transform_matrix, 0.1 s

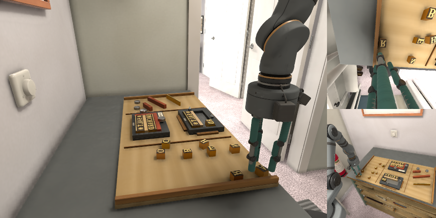R 464 233 858, 0 0 -100, 89 -45 0, 40. Base. Camera 653 690 1182, 10 -92 -37, -100 -9 -3
matrix: 0.452 0.892 0.003 0.464 0.892 -0.452 0.003 0.233 0.004 0.002 -1.000 0.858; gripper: 0.040
base: 0.000 0.000 0.000

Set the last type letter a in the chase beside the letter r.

matrix: 0.451 0.892 0.003 0.463 0.892 -0.451 0.003 0.233 0.004 0.002 -1.000 0.856
